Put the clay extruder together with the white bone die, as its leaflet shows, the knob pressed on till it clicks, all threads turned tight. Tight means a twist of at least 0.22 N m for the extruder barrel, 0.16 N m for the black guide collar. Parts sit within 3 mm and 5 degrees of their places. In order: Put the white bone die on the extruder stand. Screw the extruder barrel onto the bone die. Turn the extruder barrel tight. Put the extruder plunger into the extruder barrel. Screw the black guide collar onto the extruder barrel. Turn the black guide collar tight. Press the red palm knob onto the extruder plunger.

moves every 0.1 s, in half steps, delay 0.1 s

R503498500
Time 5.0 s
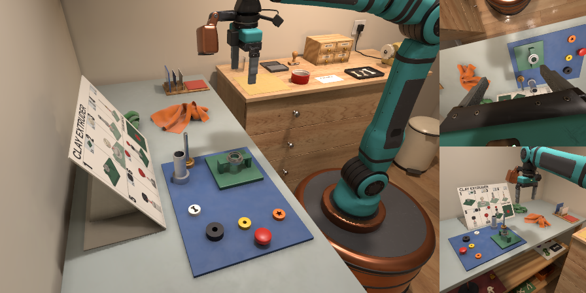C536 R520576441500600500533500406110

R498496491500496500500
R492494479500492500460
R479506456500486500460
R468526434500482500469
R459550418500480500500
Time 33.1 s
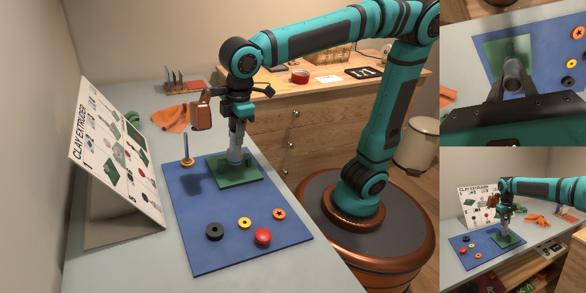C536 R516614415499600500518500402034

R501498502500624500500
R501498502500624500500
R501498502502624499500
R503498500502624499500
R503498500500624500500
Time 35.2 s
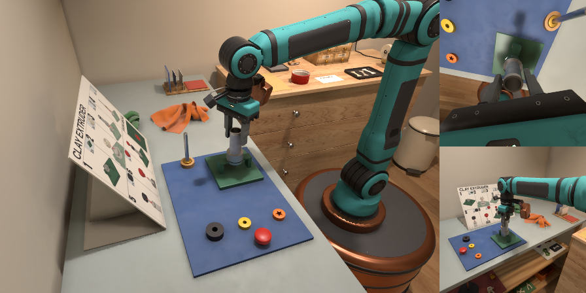C536 R516614415500600500421500561046

R503500500500394500500
R503498500500380500500
R502498499500376500500
R500498500500376500500
R501498502500376500500
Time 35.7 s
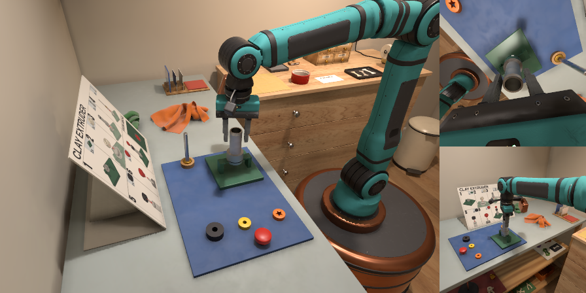C536 R516614415500600500401500485046

R501498502500376500500
R503496500498376501500
R503498500498376501500
R503498500498376501500
R501498502500376500500
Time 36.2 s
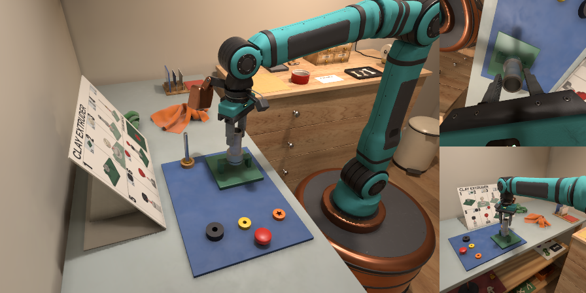C536 R516614415500600500468500405046

R501496502500376500500
R501498502500376500500
R503498500497378500500
R503498500497378500500
R501496502499376498500
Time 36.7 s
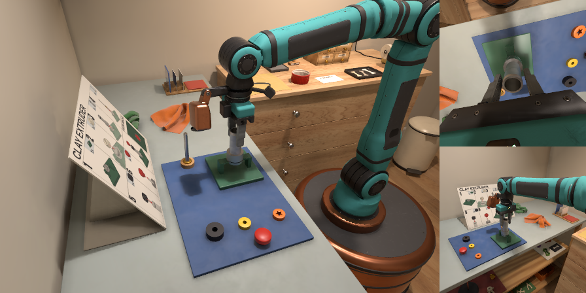C536 R516614415500600500561500420046

R501498502500376500500
R500498500500376500500
R503498500500376500500
R503496500499376498500
R503498500499376498500
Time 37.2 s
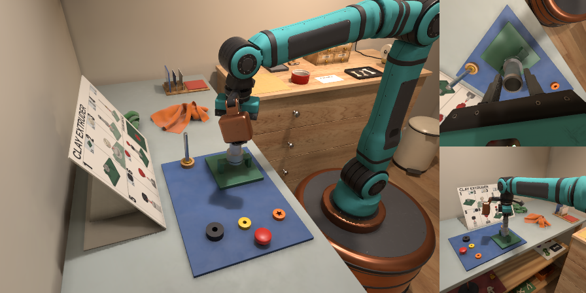C536 R516614415500600500600500497046

R500498500499380498500
R500498500500396500500
R501498502500418500500
R503498500500452500500
R503498500500478500500
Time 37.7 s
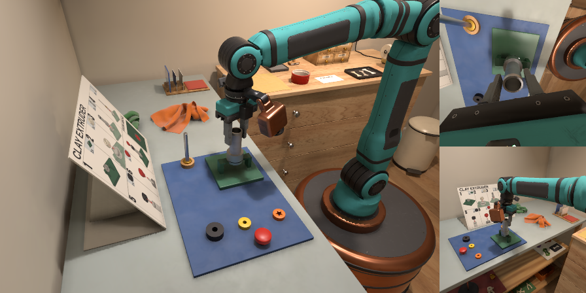C536 R516614415500600500568500573046

hold
R501498502500500500460
R501498502500502500460
R501498502500502500462
R503498500500500500500
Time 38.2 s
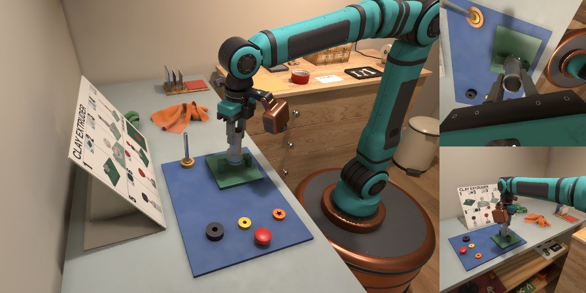C536 R516614415500600500567500575034

R503498500500504500500
R503498500500524500500
R501498502500550500500
R501498502500584500500
R501498502500606500500
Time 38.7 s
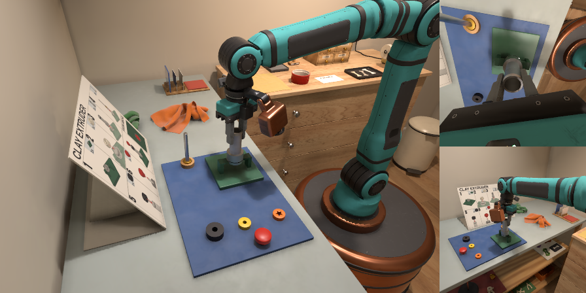C536 R516614415500600500584500554034

R501498502500620500500
R503498500500624500500
R503498500500624500500
R503498500500624500500
R501498502500624500500
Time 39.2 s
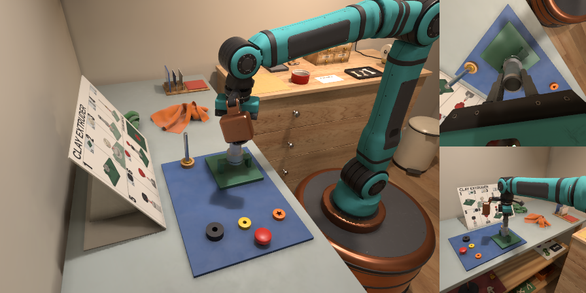C536 R516614415500600499592500461034

R501498502500624500500
R501498502500624500500
R503498500500624500500
R503498500500624500500
R503498500502624499500
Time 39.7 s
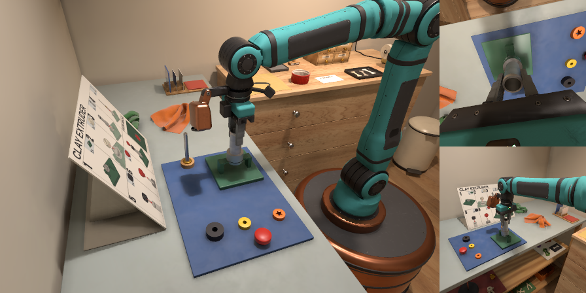C536 R516614415500600500518500402034

R503498500502624499500
R503498500502624499500
R503498500502624499500
R503498500502624499500
R503498500502624499500
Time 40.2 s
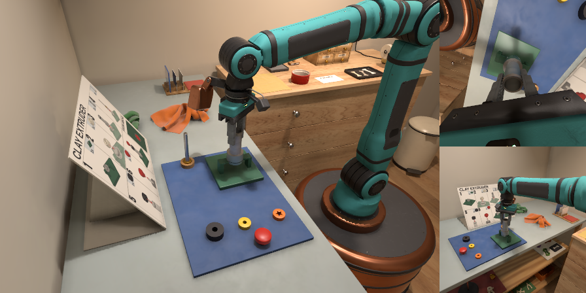C536 R516614415499600500421499438034

R503498500502624499500
R503498500502624499500
R503498500502624499500
R503498500502624499500
R503498500502622499500
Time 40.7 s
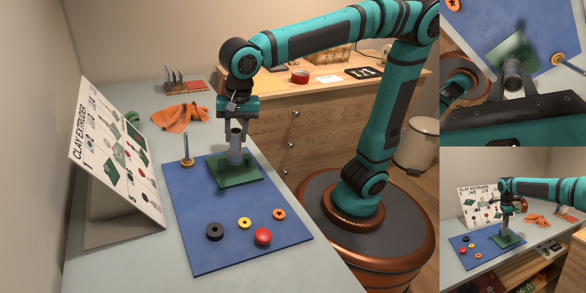C536 R516614415500600500405500532034

R503498500502606499500
R503498500500582500500
R503498500500548500500
R503498500500522500500
hold
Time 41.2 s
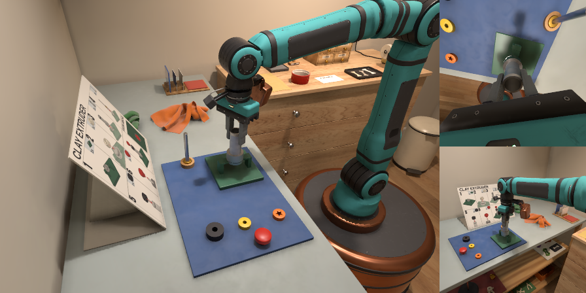C536 R516615415500600500430500572034

hold
hold
R503498500500498500512
R503498500500494500500
R503498500500474500500
R500498500500448500500
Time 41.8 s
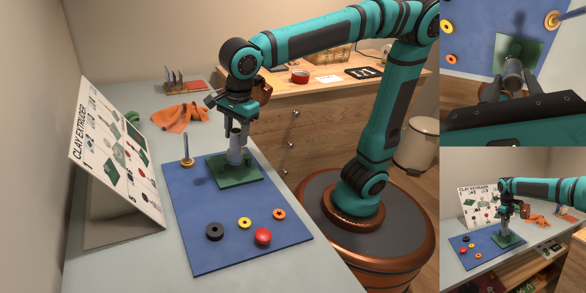C536 R516615415500600500424500565046

R500498500500416500500
R501498502500394500500
R501496502500380500500
R503496500500376500500
R503498500500376500500
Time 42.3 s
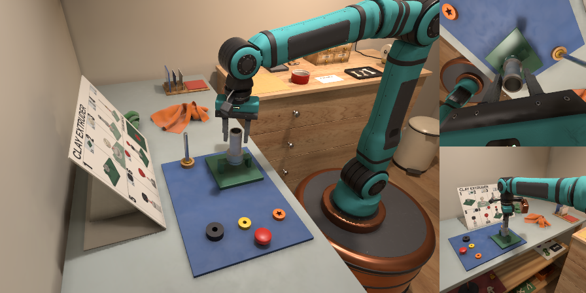C536 R516614415500600500400500494046

R503498500500376500500
R501498502500376500500
R501498502500376500500
R501498502498376501500
R503498500498376501500
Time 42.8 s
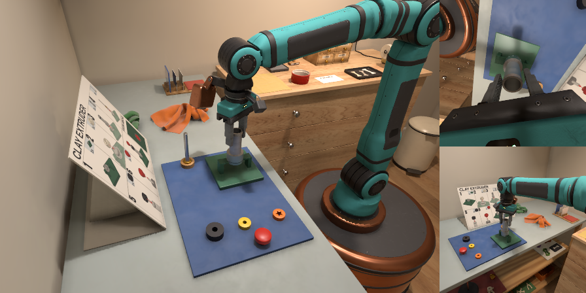C536 R516615415500600500458500409046

R503496500498376501500
R503498500500376500500
R500498500500376500500
R500498500499378498500
R501498502499378498500
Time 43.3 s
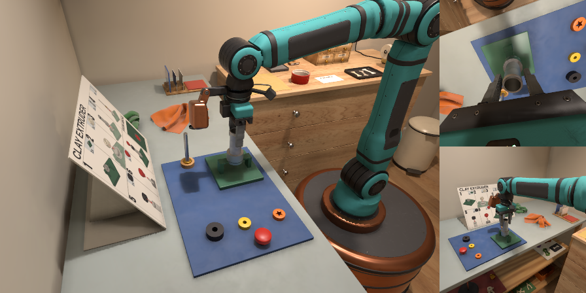C536 R515615415500600500553500415046

R503498500499376498500
R503498500498376501500
R503496500498376501500
R501496502499376498500
R501498502499376498500
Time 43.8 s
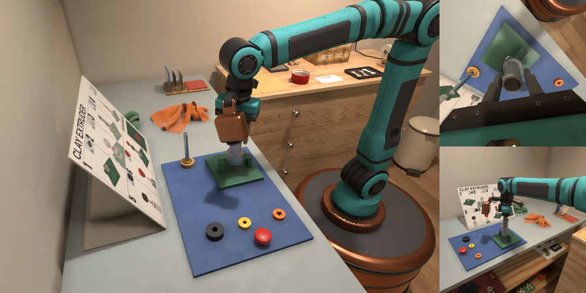C536 R516614415500600500599500487046

R500498500499376498500
R503498500500380500500
R503498500500396500500
R503498500500418500500
R501498502500452500500
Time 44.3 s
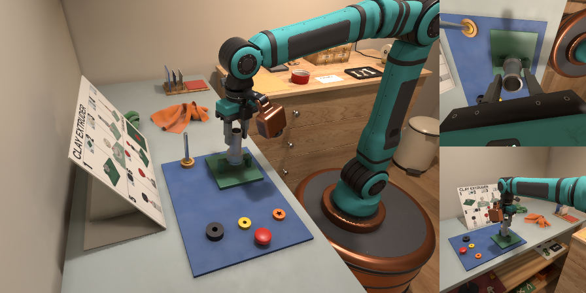C536 R516615415500600500573500568046

R501498502500478500500
hold
R502498499500500500460
R502498499500502500460
R503496500500502500460
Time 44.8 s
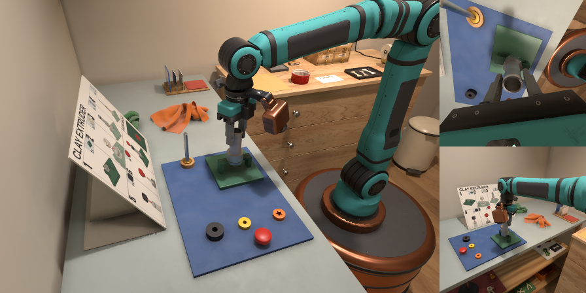C536 R516615415500600500566500575034

R501498502500500500490
R501498502500504500490
R501498502500524500490
R501498502500550500500
R501498502500582500500
R501498502500604500500
